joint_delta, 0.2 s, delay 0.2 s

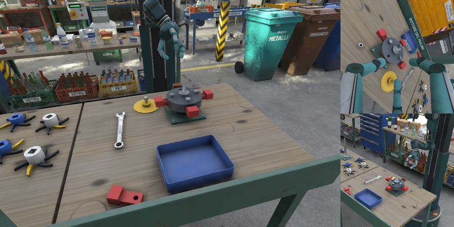R joints -10 -16 132 38 -92 45, 403 140 222, 75 24 -62, 56 -73 39, 62, tips 0 -39 152, 34 20 153, -34 20 153. Torso joints 811. Base. Camera 1247 189 478, -82 -8 -57, -7 100 -3

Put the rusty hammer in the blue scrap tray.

R500500499500500499499t500501500i499500500m501500500 T462
